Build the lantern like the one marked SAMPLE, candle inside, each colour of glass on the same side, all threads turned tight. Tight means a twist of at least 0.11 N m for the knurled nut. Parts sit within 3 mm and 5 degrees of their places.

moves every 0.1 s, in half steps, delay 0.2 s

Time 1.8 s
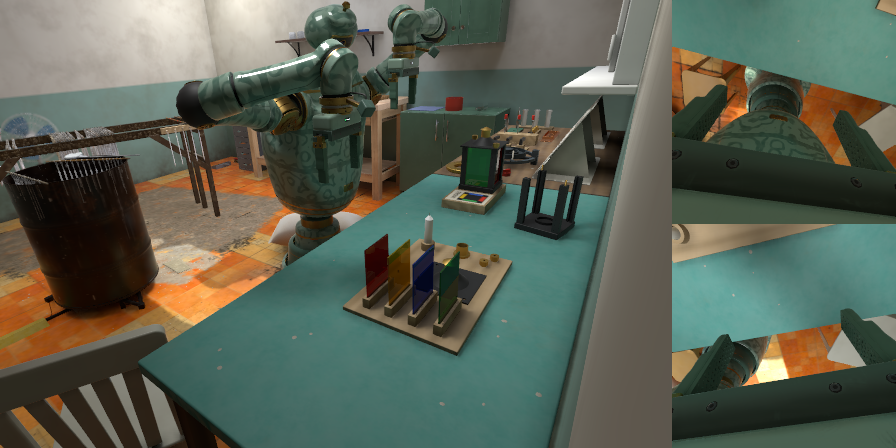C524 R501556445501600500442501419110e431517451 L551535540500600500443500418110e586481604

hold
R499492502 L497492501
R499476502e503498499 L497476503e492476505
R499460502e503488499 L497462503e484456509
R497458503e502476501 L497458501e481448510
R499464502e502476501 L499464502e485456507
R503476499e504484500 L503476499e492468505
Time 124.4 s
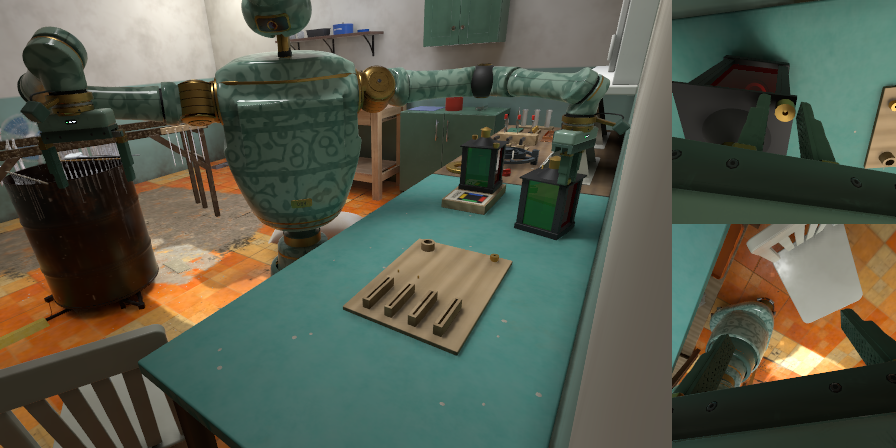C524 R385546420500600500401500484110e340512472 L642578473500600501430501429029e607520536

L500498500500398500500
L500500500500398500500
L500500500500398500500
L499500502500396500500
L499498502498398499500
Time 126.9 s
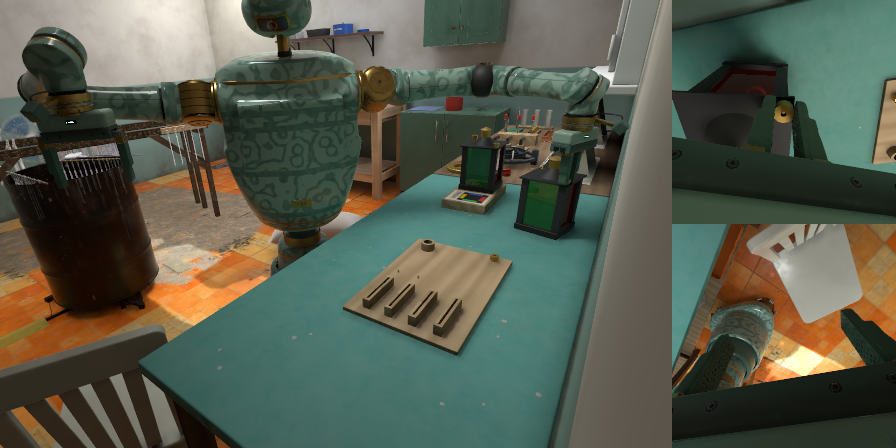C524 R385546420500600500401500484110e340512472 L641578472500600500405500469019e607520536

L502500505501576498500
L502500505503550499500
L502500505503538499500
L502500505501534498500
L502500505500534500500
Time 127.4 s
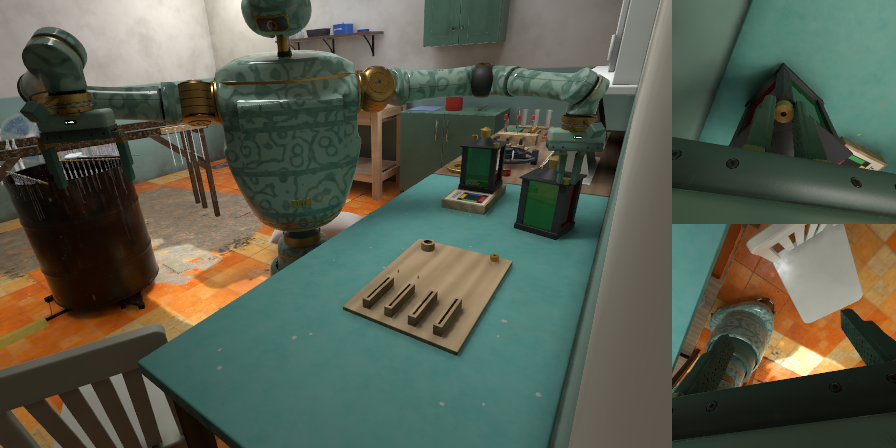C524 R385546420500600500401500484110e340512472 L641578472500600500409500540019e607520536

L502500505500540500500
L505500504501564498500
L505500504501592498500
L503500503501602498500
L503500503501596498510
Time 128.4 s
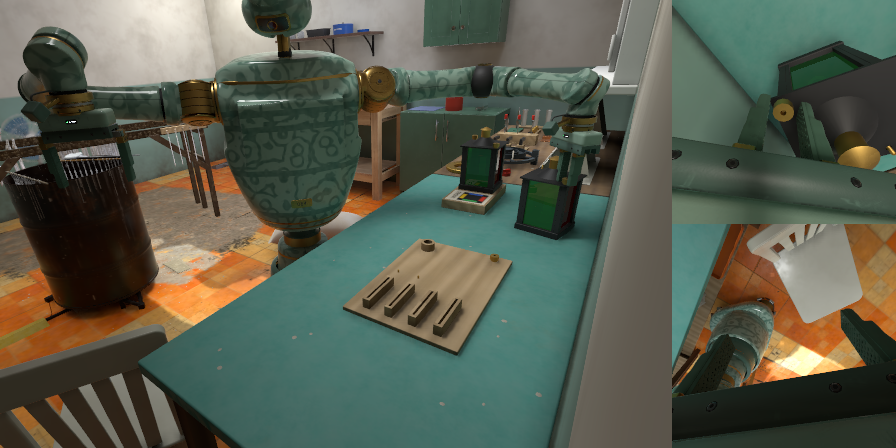C524 R385546420500600500401500484110e340512472 L642578472500600500480500598029e607520536

L502500501500398500500
L500498500500398500500
L499498502500396500500
L499498502500396500500
L498500499502396501500
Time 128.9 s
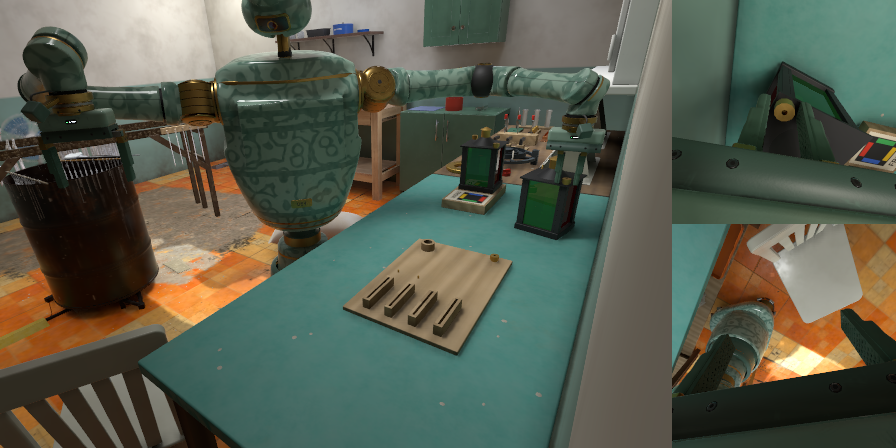C524 R385546420500600500401500484110e340512472 L642578473500600500408500539029e607519536

L500500500502396501500
L500500500500396500500
L500498500500396500500
L499498502500398500500
L499500502500396500500
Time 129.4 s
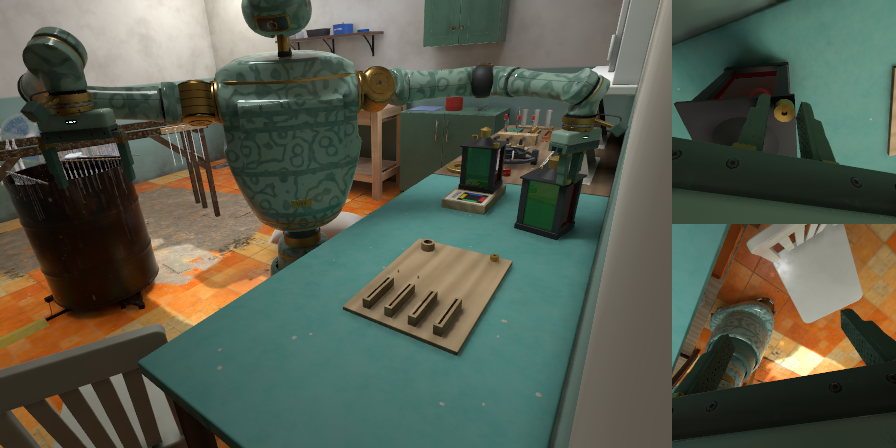C524 R385546420500600500401500484110e340512472 L642578472500600500417500444029e607520535

L499500502500396500500
L500500500500398500500
L500498500500396500500
L500498500500396500500
L500498500500396500500
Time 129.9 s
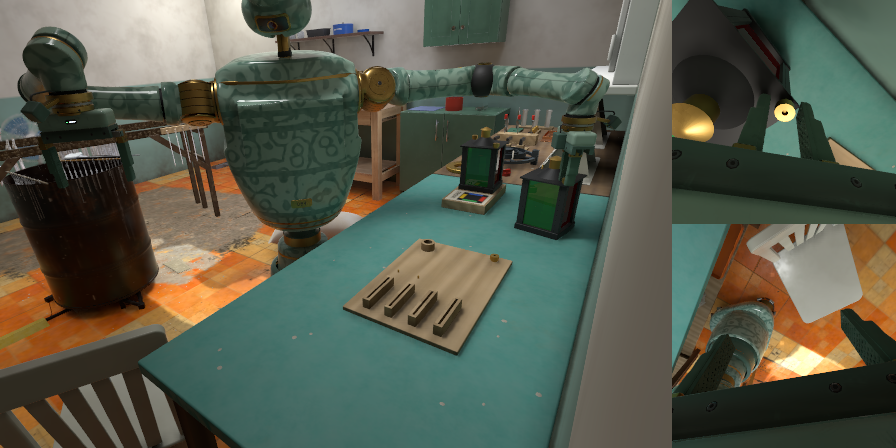C524 R385546420500600500401500484110e340512472 L642578472500600500502500400029e607520536

L499500502500398500500
L499500502500402500471
L500498500500434500500
L500500500500468500500
hold
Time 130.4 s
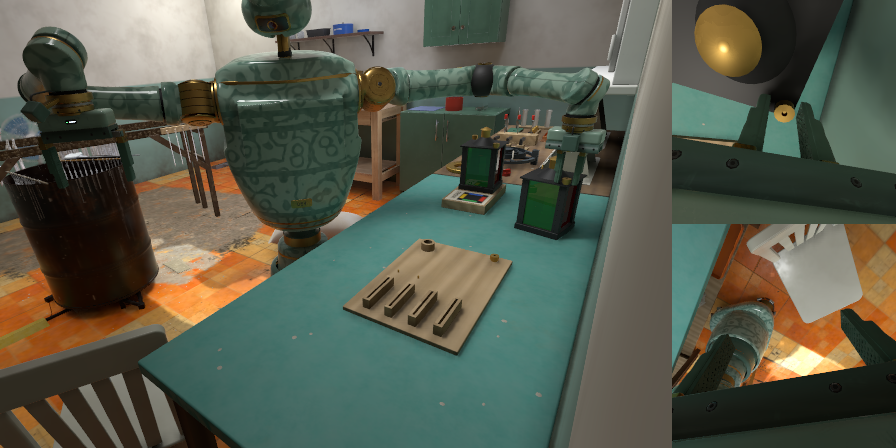C524 R385546420500600500401500484110e340512472 L642578473500600500582500443019e607520536

hold
hold
hold
hold
L500500500500544500500
L500500500498590499500
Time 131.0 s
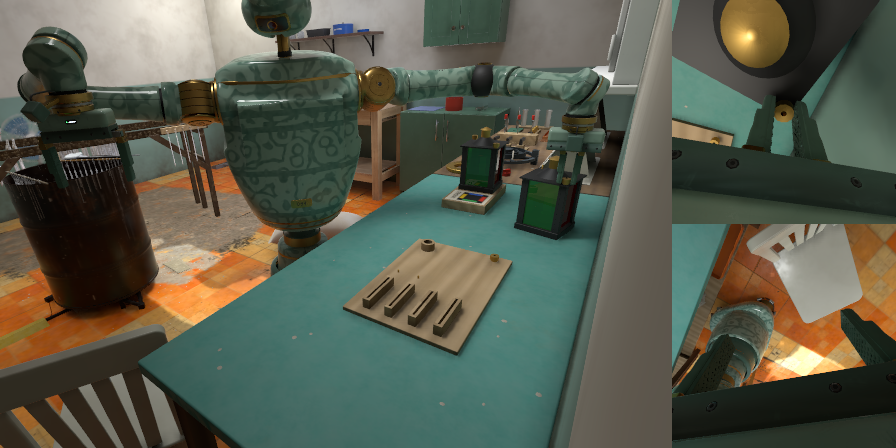C524 R385546420500600500401500484110e340512472 L642578473500600500587500450019e607519536

L500500500498604499500
L500500500500606500500
L500500500500608500500
L500500500500606500500
L499500502500604500500
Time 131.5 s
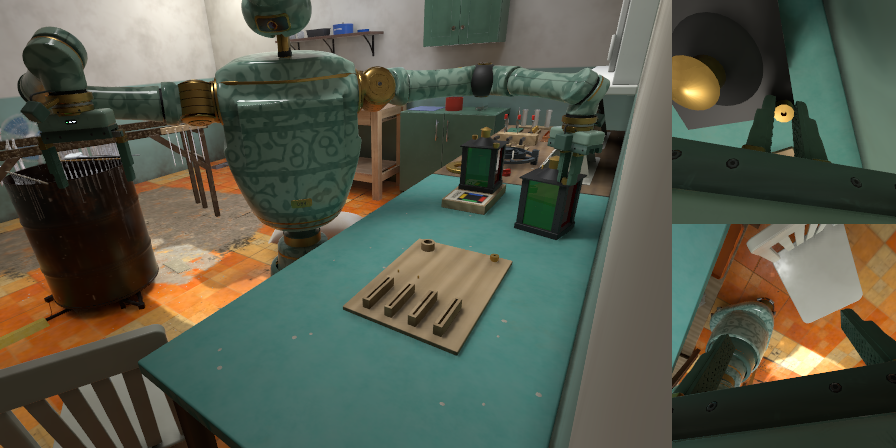C524 R385546420500600500401500484110e340512472 L642578472500600500509500400019e607520536

L499500502500606500500
L499500502500608500500
L499500502500608500500
L499500502500606500500
L499500502500606500500
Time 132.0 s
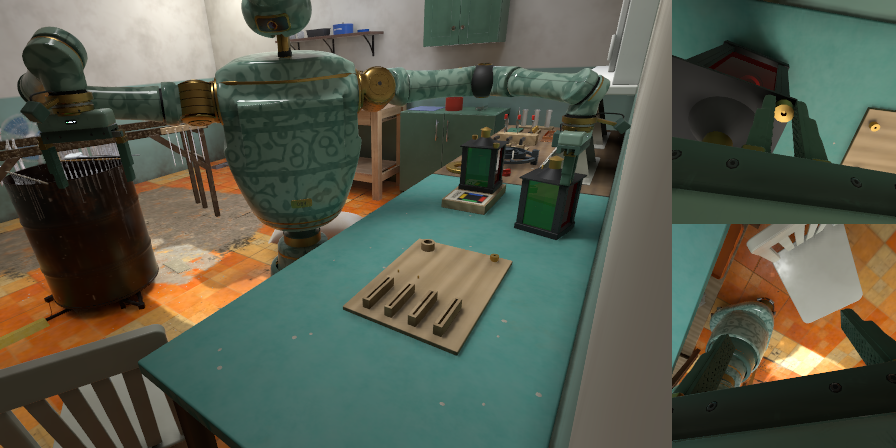C524 R385546420500600500401500484110e340512472 L642578472500600500414500449019e607520535

L501500503500606500500
L501500503500606500500
L501500503500606500500
L501500503500606500500
L501500503500606500500
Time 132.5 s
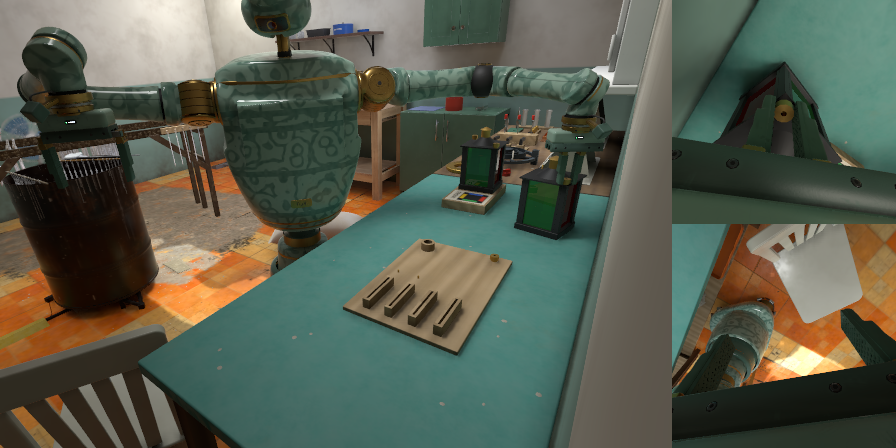C524 R385546420500600500401500484110e340512472 L641578472500600500407500538019e607520535

L500500500500496500500
hold
hold
hold
hold
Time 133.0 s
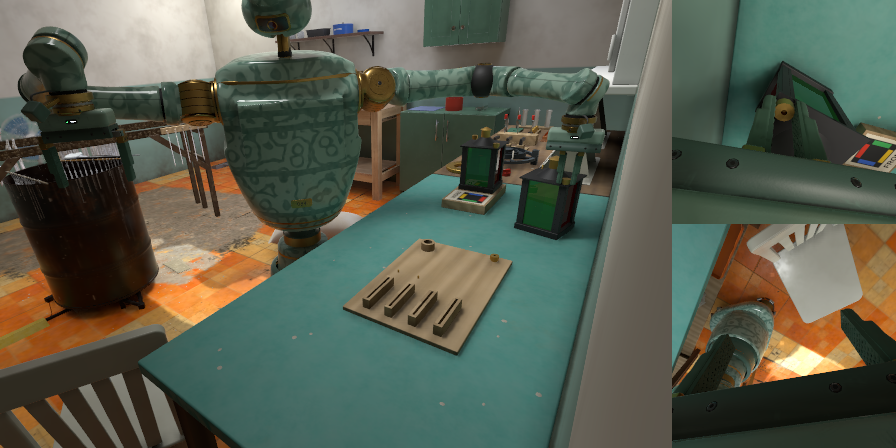C524 R385546420500600500401500484110e340512472 L642578473500600500416500554019e607520536

L500500500500514500500
L500500500500530500500
L500500500500536500500
L498500499500536500500
L498500499500538500500
L500500500500536500500
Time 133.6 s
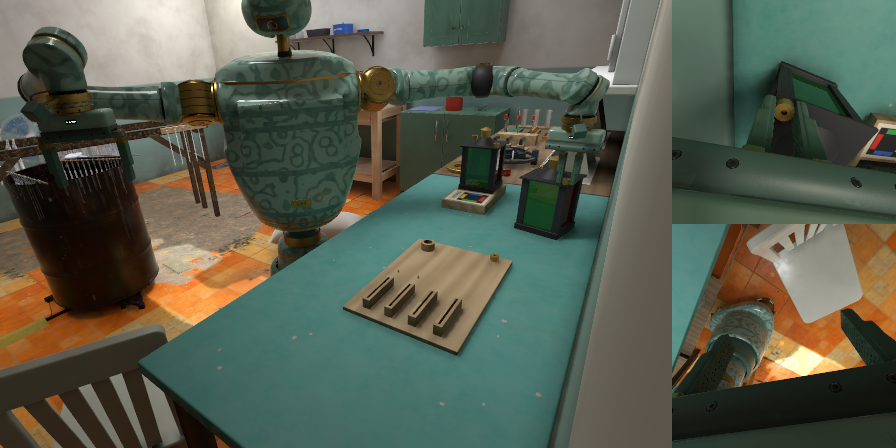C524 R385546420500600500401500484110e340512472 L642578472500600501429500570019e607520536

L500500500500522500500
hold
hold
L500500500500502500514
hold
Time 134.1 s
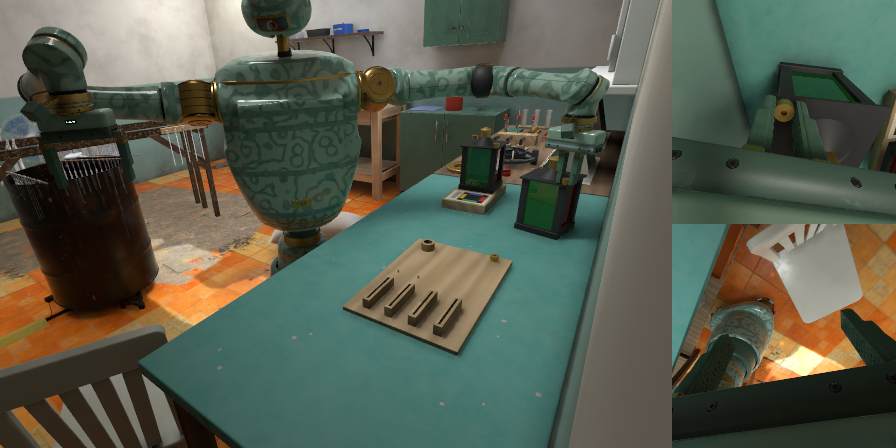C524 R385546420500600500401500484110e340512472 L642578472500600501444500583019e607520535

hold
hold
L500496500
L500484500
L494474498498498499500
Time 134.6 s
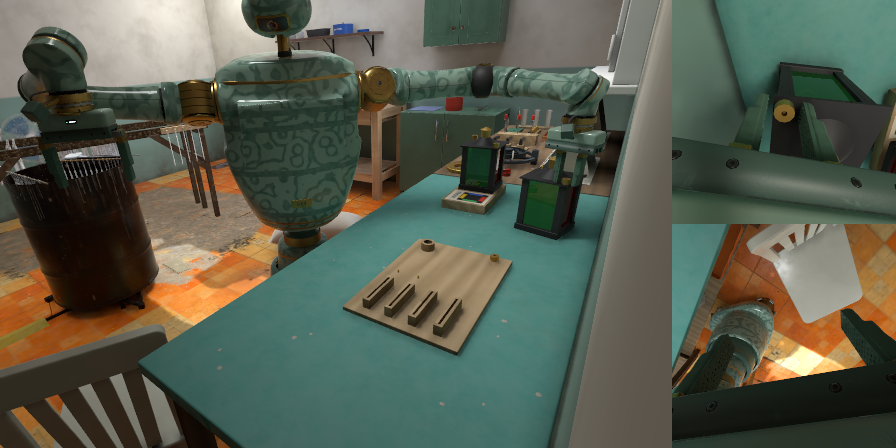C524 R385546420500600500401500484110e340512472 L642578472500600501445500584033e607520535

L472482485500488500500
L443498470499476502505
L428518460499470502500
L420532457500468500500
L419542454500468500500
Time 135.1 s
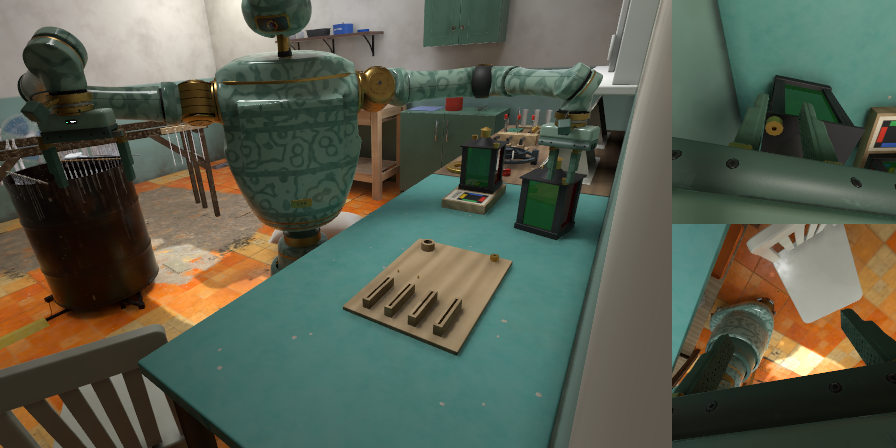C524 R385546420500600500401500484110e340512472 L631576466500600500433500574038e607522534

L421544455499468502500
L423544456499468502500
L420546457499468502500
L420548457500468500500
L425550456500468500500
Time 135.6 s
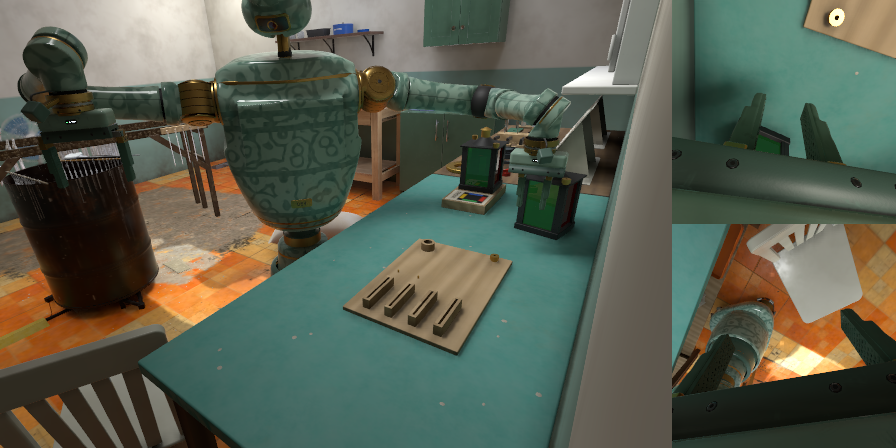C524 R385546420500600500401500484110e340512472 L607590452500600500412500547038e605537526

L430550460499472502500
L440550466499476502500
L459540478498482499500
L478530490498490499500
L493516497
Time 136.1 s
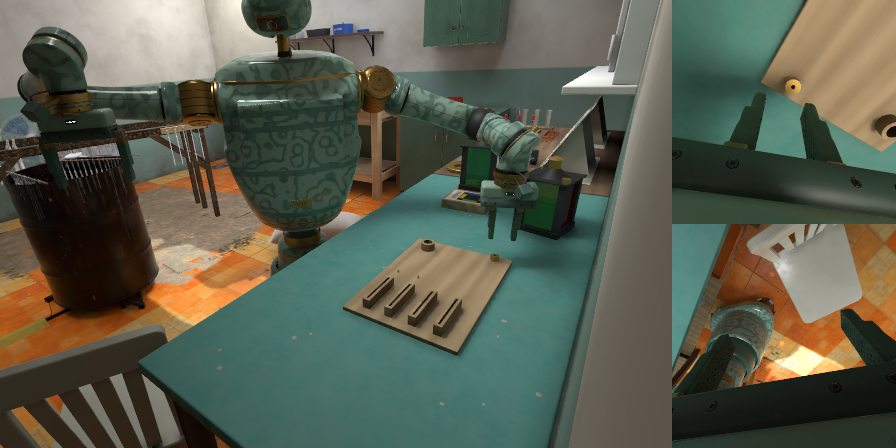C524 R385546420500600500401500484110e340512472 L592602444500600500404500527038e601549515

hold
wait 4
L499498502
hold
L500498500
hold
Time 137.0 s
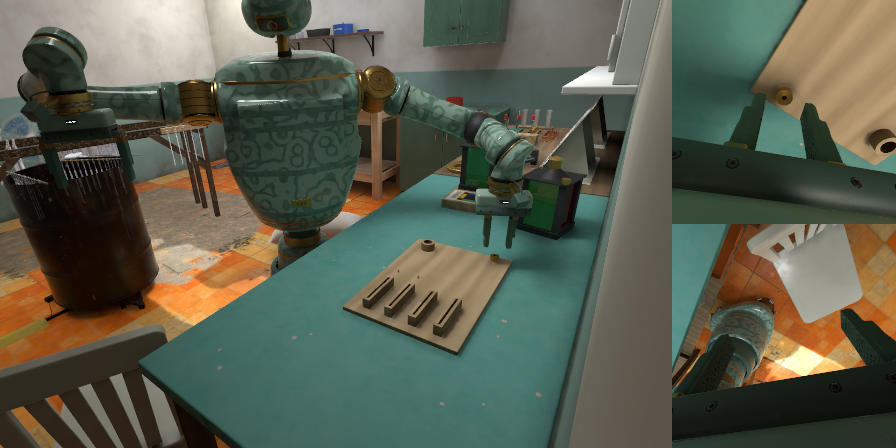C524 R385546420500600500401500484110e340512472 L591604443500600499403500526038e600550515

hold
L499510502
L499524504502500501500
L500532506
L499536504500502500500
L499530502
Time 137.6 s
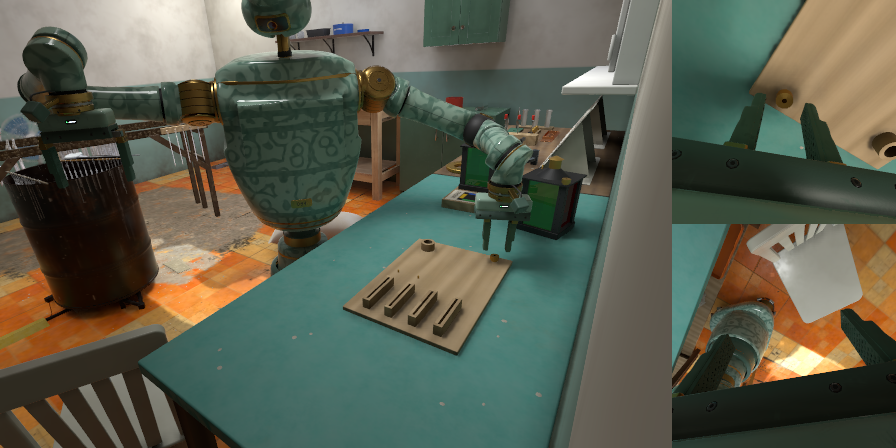C524 R385546420500600500401500484110e340512472 L591609444500600501403500526038e599552515

L499520502
L499510502
hold
hold
L500498500500500500463
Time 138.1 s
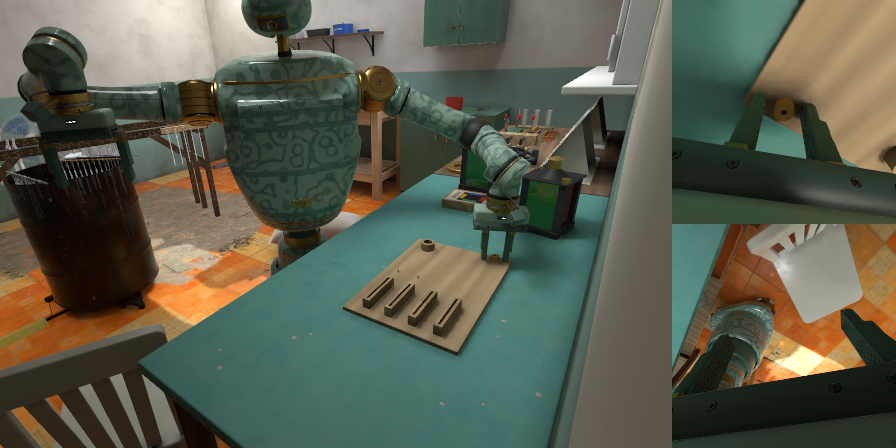C524 R385546420500600500401500484110e340512472 L591614444500600500404500526038e598554516

hold
hold
hold
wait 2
L500486500
L499466502
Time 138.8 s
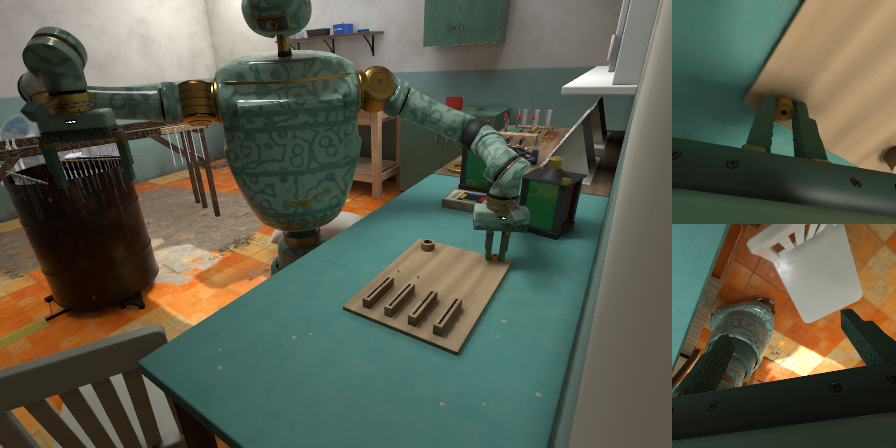C524 R385546420500600500401500484110e340512472 L590613444500600500404500526019e598554515

L502442507500496500500
L505422515500492500500
L512414530502484501500
L516418547502474501500
L518432558502468501500
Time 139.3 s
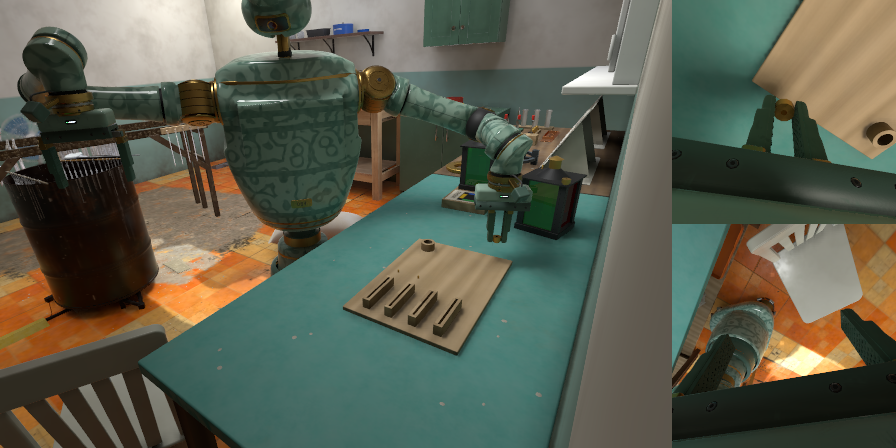C524 R385546420500600500401500484110e340512472 L592597447500600500402500520019e603544519

L519448563502466501500
L519462563501464503500
L521470564501464503500
L523474564502464501500
L523476564500464500500
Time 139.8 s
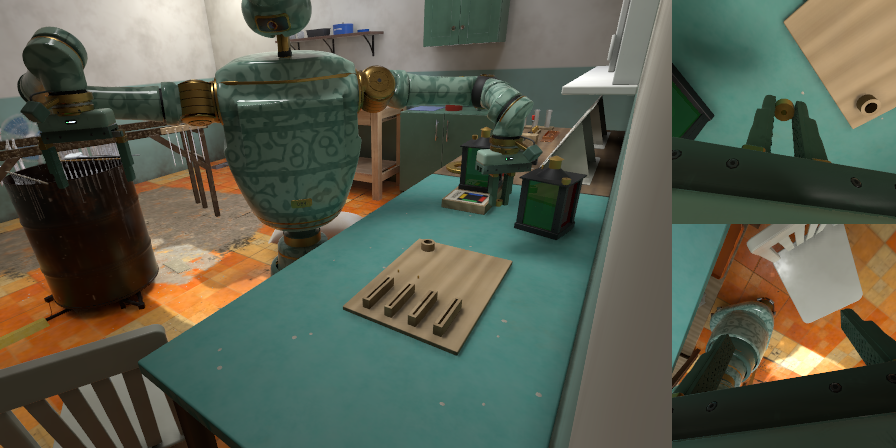C524 R385546420500600500401500484110e340512472 L597584464500600500401500487019e607522535

L524478561500464500500
L527480558500464500500
L532480555502464501500
L536478550502464501500
L542478548500464500500
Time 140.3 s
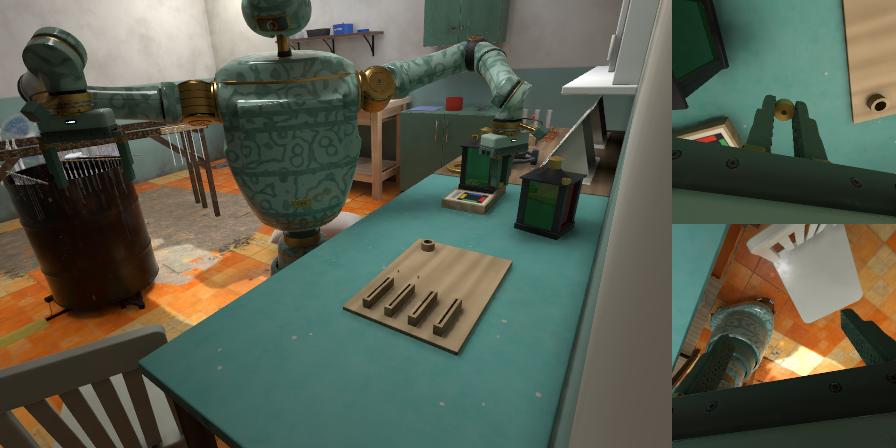C524 R385546420500600500401500484110e340512472 L604578480500600500411500454019e601499548

L544478547500466500500
L546478541500466500500
L550480538500466500500
L557480537502464501500
L560480534503464499500
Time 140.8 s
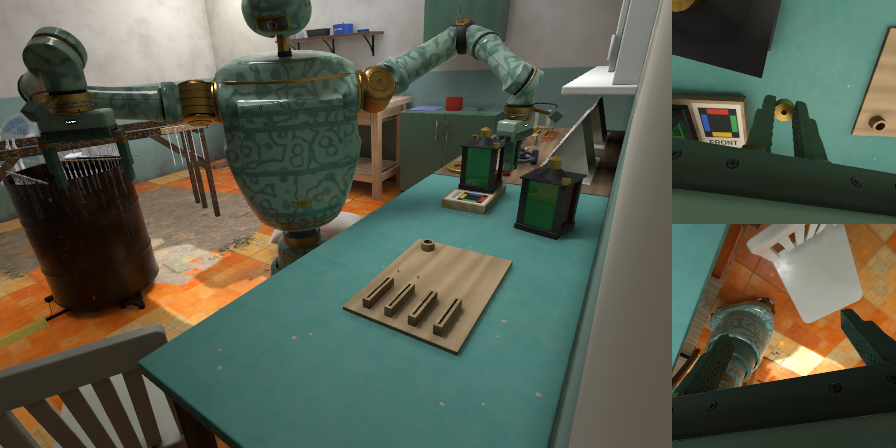C524 R385546420500600500401500484110e340512472 L617572492500600500432500427019e595489555

L560482534501464498500
L561484532500466500500
L563486532500466500500e502504501
L563492532501464498500
L560504529501466498500
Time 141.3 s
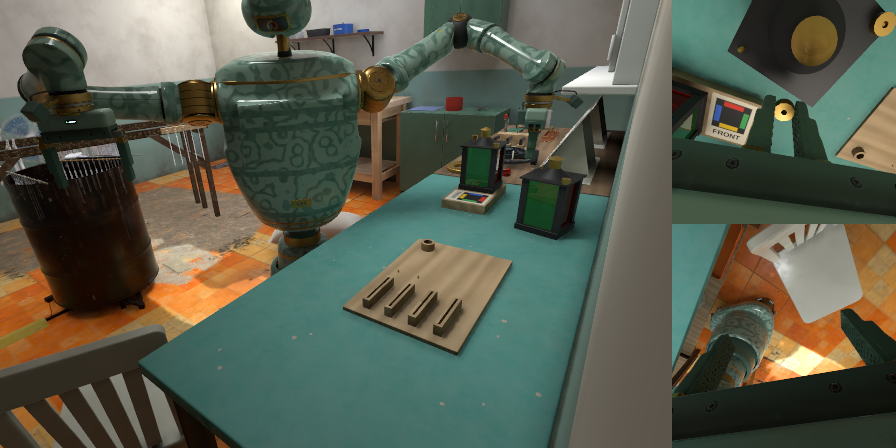C524 R385546420500600500401500484110e340512472 L634567501499600500461500408019e594487556

L553516529501468498500
L537524521501478498500
L518526509500490500500
L506516502
hold
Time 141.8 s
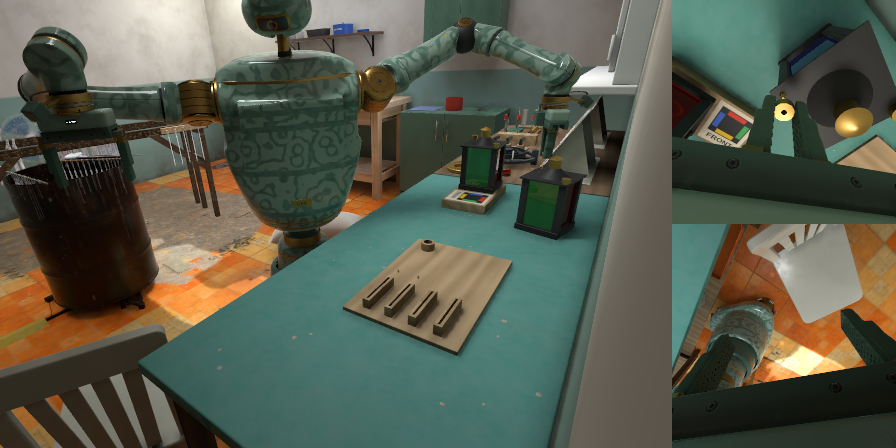C524 R385546420500600500401500484110e340512472 L646572507499600500484500401019e597491553

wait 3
L497500501
L496504500
L493506502
L493508502499498497500
L496506500
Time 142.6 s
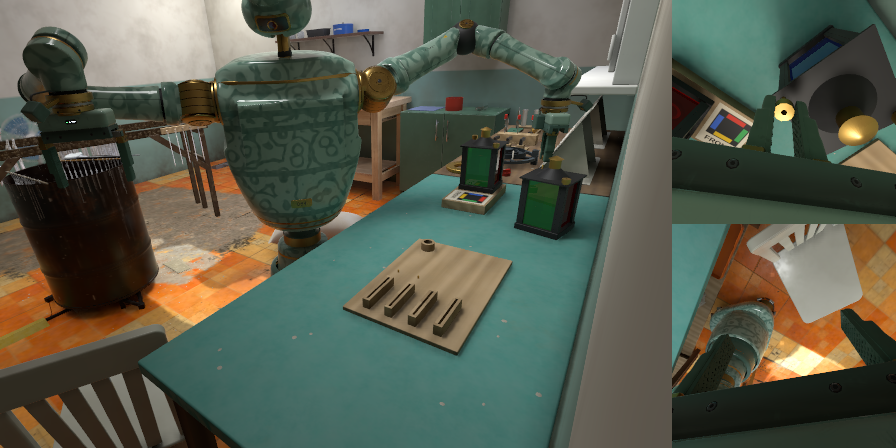C524 R385546420500600500401500484110e340512472 L645573507499600500483500401019e597491553

L498506499500500500500
L499508502
L499510502
L500510500
L500510500
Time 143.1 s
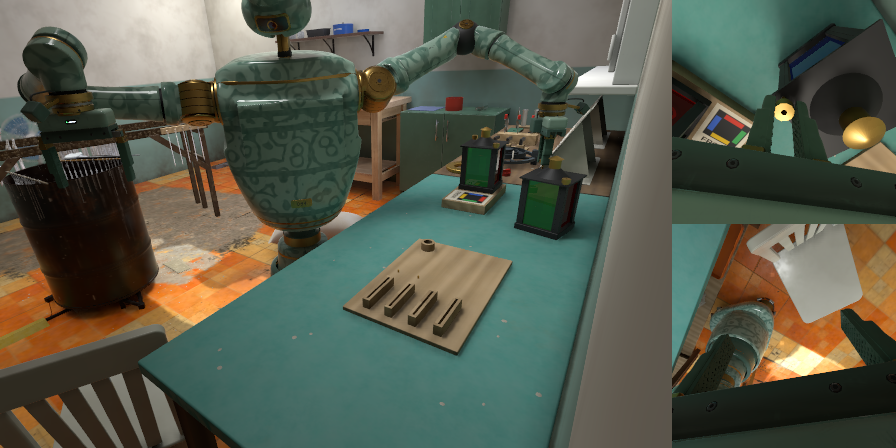C524 R385546420500600500401500484110e340512472 L644575508500600500484500401019e597491553

L500508500
hold
L500500500
hold
hold
hold
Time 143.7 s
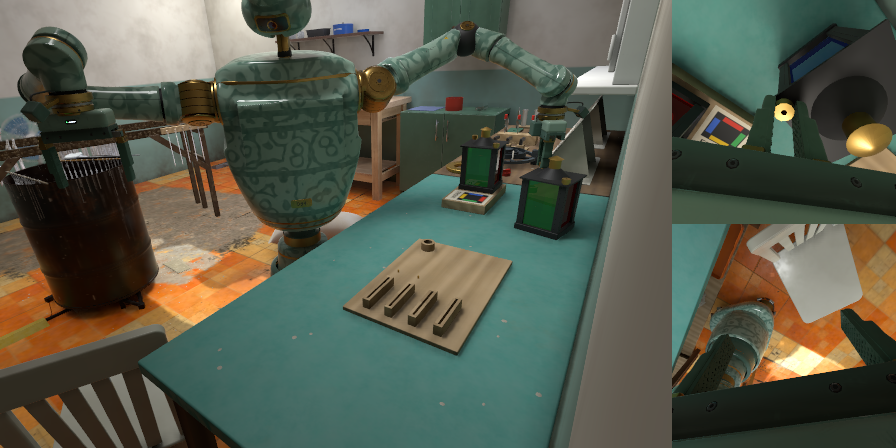C524 R385546420500600500401500484110e340512472 L644577507500600500484500401019e597492553

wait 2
L500498500500544500500
L500498500500586500500
L500498500500600500500
L500498500500600500500
L500498500500600500500
L500498500500594500500
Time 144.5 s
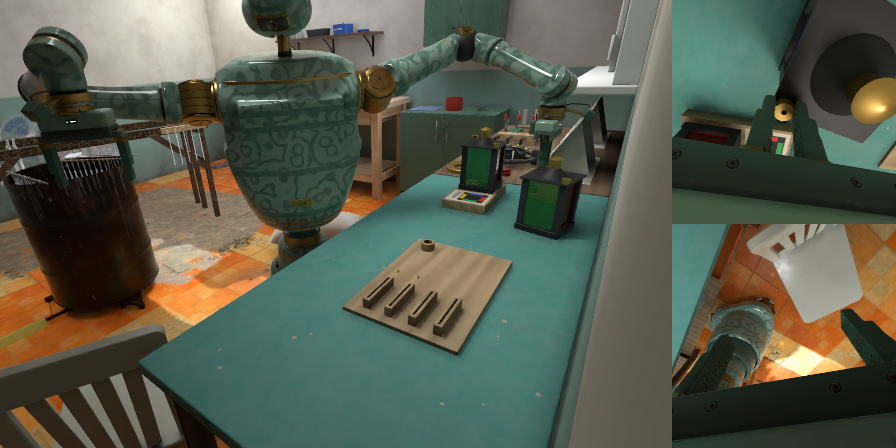C524 R385546420500600500401500484110e340512472 L644577508500600500423500436019e598497556

L500498500500570500500
L500498500498546499500
L500498500498536499500
L500498500500534500500
L500498500501532498500
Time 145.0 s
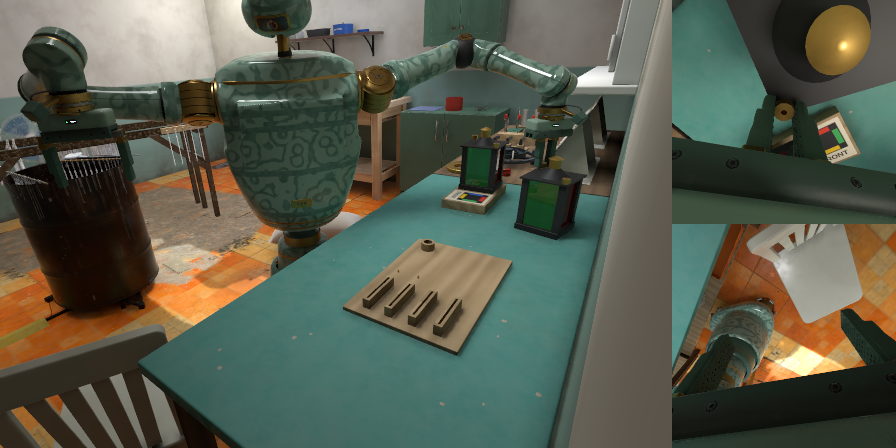C524 R385546420500600500401500484110e340512472 L644577508500600500400500493019e598500559

L500498500501536498500
L500498500500562500500e501520509
L500498500500588500500
L500498500500596500500
L500498500500600500500
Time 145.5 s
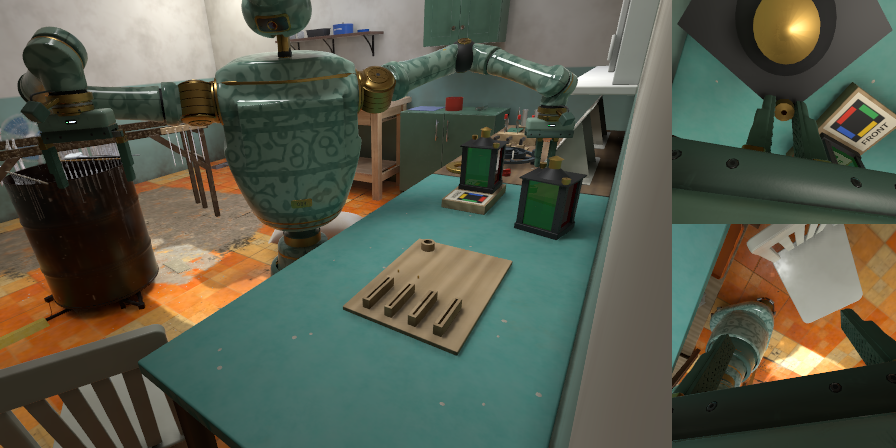C524 R385546420500600500401500484110e340512472 L644577508500600500410500544019e598504560

L500498500500600500500
L500498500500598500500
L500498500501600498500e502522507
L500498500501600498500
L500496500500600500500
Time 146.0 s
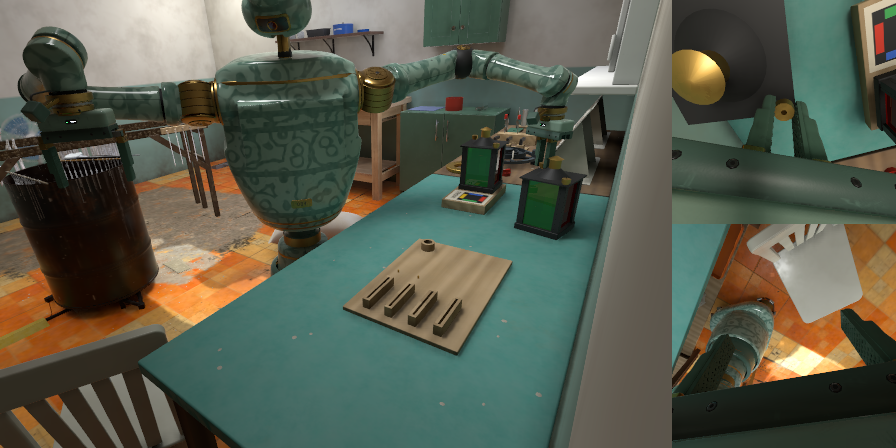C524 R385546420500600500401500484110e340512472 L644577508500600500486500599019e599509562

L500496500500600500500
L500496500500600500500
L500496500500592500510e501520503
L500496500500550500509
L500498500500500500500
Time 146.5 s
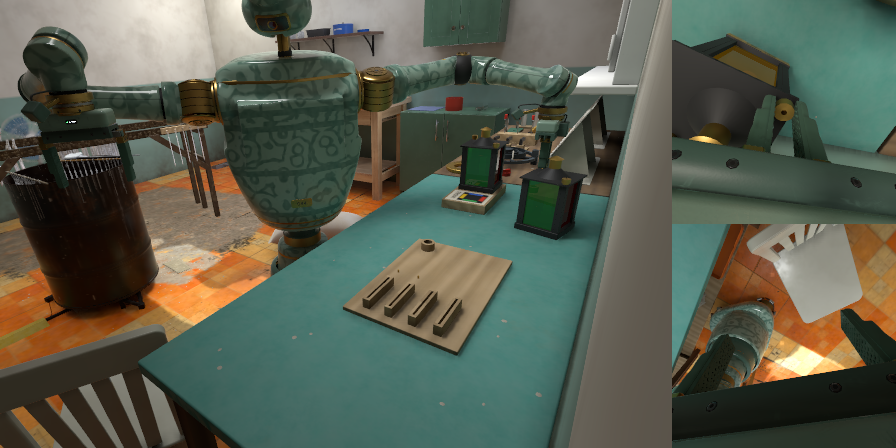C524 R385546420500600500401500484110e340512472 L645577507500600500574500567029e599514563

L499500502500452500500
L500500500500414500500
L498500499500400500500
L497500501500398500500
L499500502500398500500e499488497
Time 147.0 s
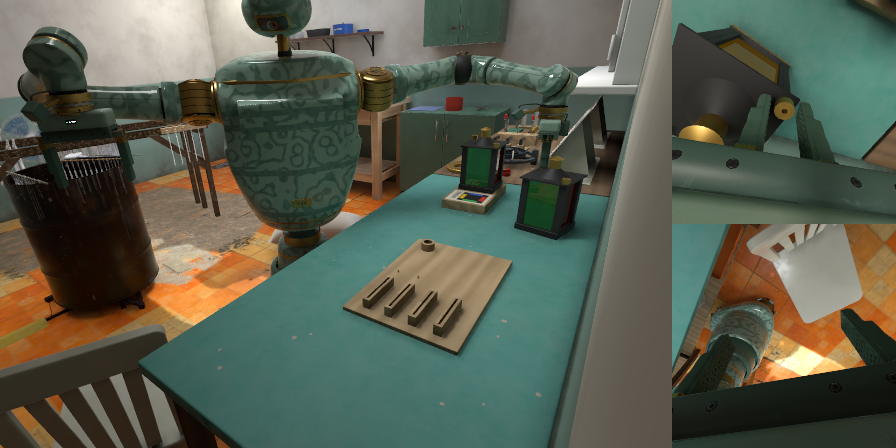C524 R385546420500600500401500484110e340512472 L645577507500600500530500595028e599511562

L500500500498400499500
L500498500498400499500
L499498502499398502500
L499500502499398502500
L500500500500400500500e500486494
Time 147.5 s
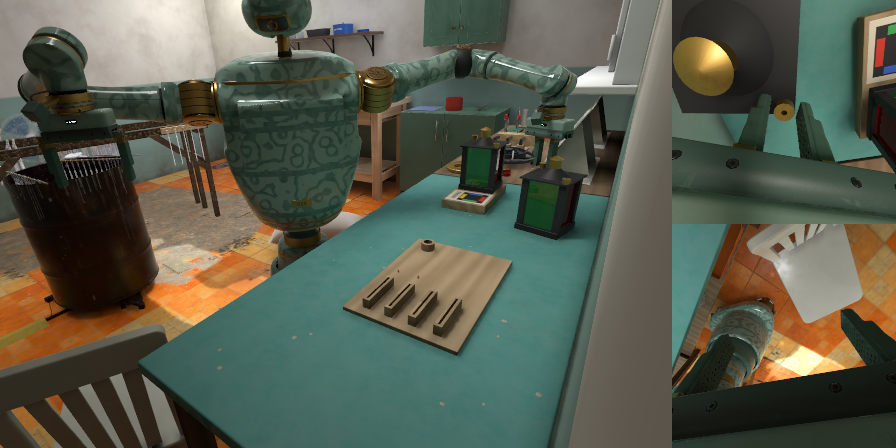C524 R385546420500600500401500484110e340512472 L644577508500600500437500578028e598506561

L500500500500398500500
L500500500500400500500
L499500502500400500500
L500498500500400500500
L499498502499398502500
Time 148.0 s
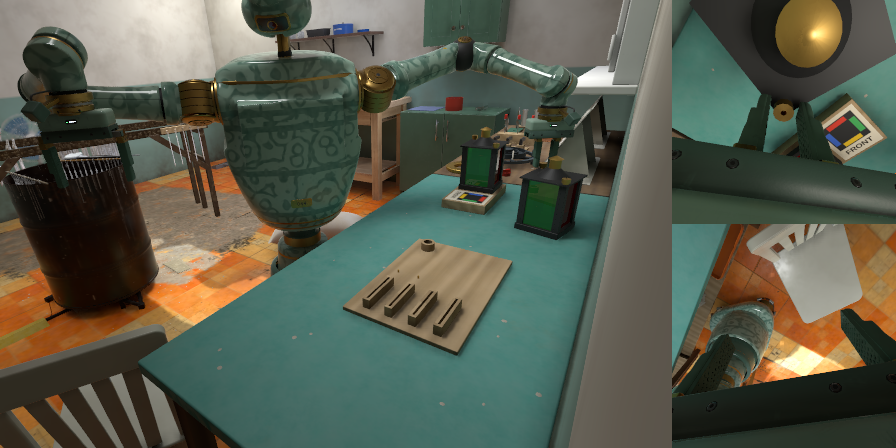C524 R385546420500600500401500484110e340512472 L645577507501600500400501492028e598501559

L499500502497398501500e497482490
L500500500498400499500
L500498500500398500500
L499498502500400500500
L499500502500400500500
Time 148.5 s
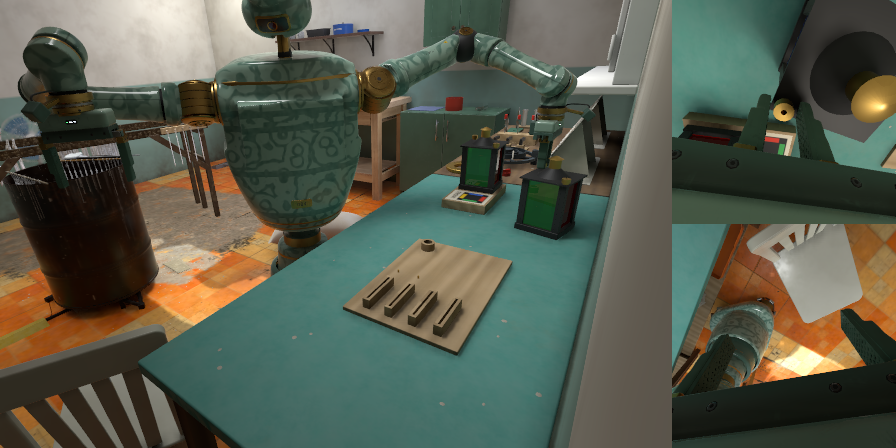C524 R385546420500600500401500484110e340513472 L645577507501600500452500412028e597494555

L500500500499398502500e498480482
L500500500499398502500
L499500502500400500500
L499498502500398500500
L498498499500398500500e494480481
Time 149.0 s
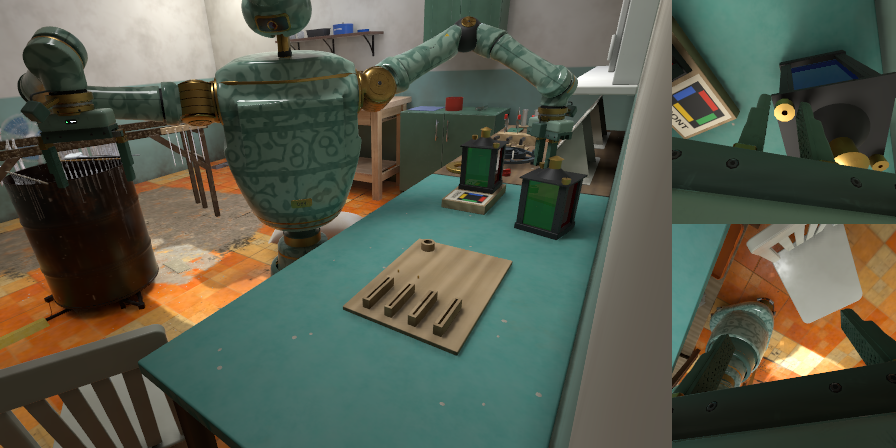C524 R385546420500600500401500484110e340512472 L645577508500600500545500411028e597488549

L500498500500400500500e498494495
L500500500498398499500e498494495
L499500502498404499472
L499500502500436500500
L500498500500470500500
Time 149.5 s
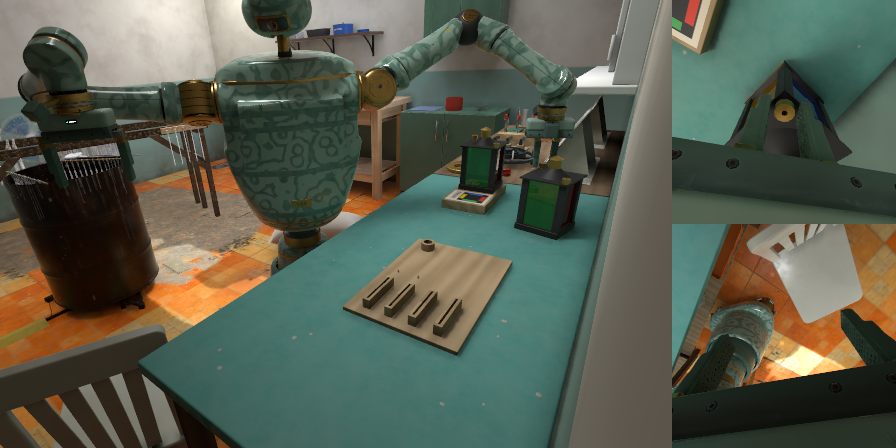C524 R385546420500600500401500484110e340512472 L645577508500600500599499486019e595484544

L500498500500490500500
hold
L500498500500500500500
hold
L500498500500508500500
L500498500500544500500
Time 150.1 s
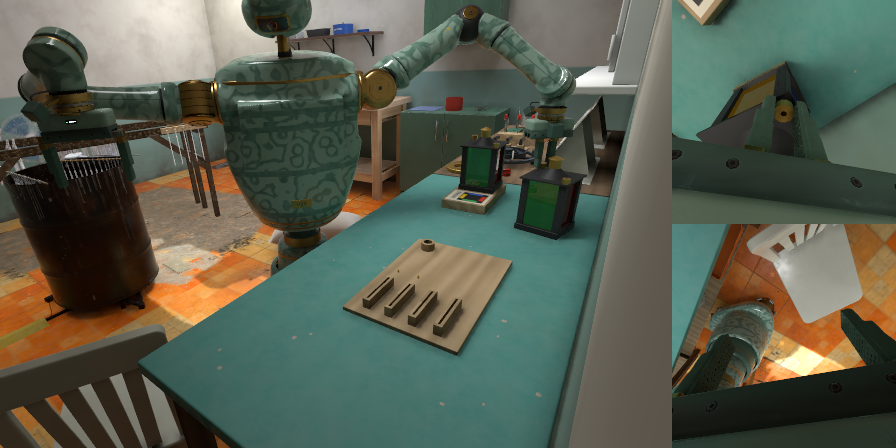C524 R385546420500600500401500484110e340512472 L644577508501600500600499500019e595483543

L500498500500584500500
L500498500500600500500
L498498499500602500500
L498498499500602500500
L498498499500602500500
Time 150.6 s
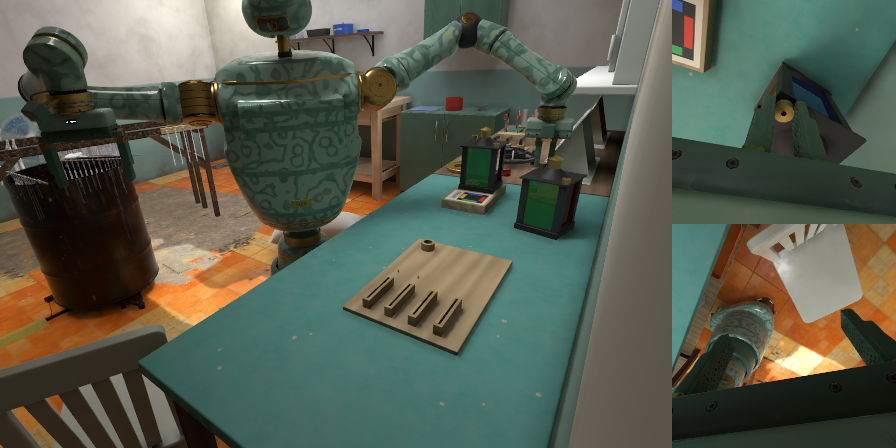C524 R385546420500600500401500484110e340512472 L645577508501600500574500433019e596488550

L498498499500604500500
L498498499500604500500
L500498500500602500500
L500498500500604500500
L500498500500604500500
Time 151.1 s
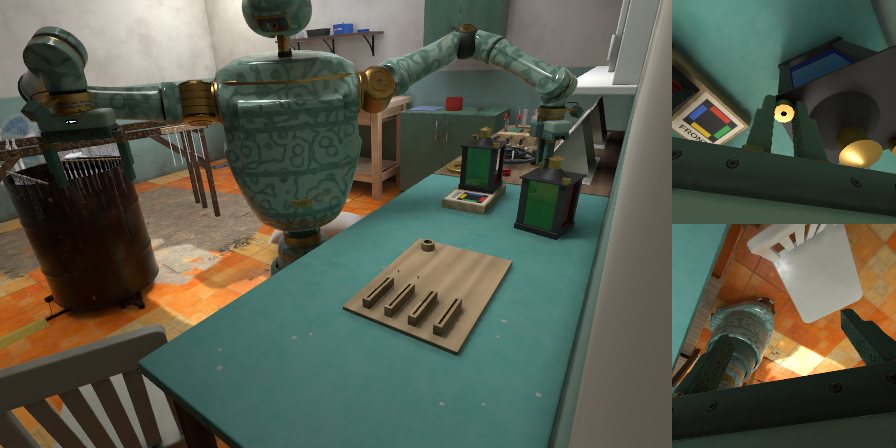C524 R385546420500600500401500484110e340512472 L645577508500600500485500401019e598495555

L500496500500604500500e502528518
L500496500500602500500
L500496500500602500500
L498496499501604498500
L500496500500602500500
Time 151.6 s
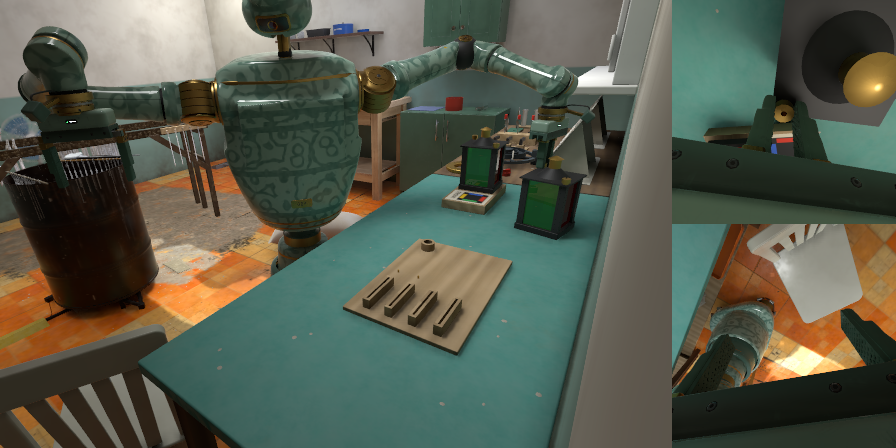C524 R385546420500600500401500484110e340512472 L645578508500600500409500459019e598502559

L500496500500602500500
L498496499498602499500e500522511
L498496499498604499500
L498496499500602500500
L500496500501602498500
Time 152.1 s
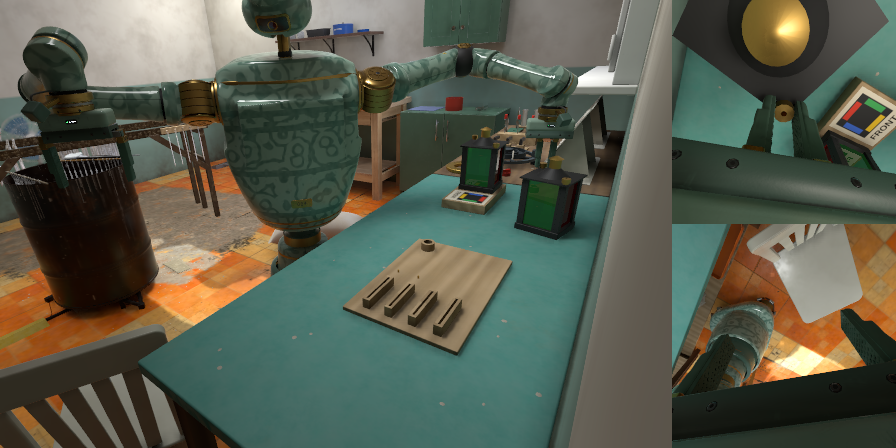C524 R385546420500600500401500484110e340512472 L645578508500600500416500554019e599507561

L500496500499602497500e498520510
L498496499500602500500
L498496499500602500500
L498496499500604500500
L498496499500604500500e500520504
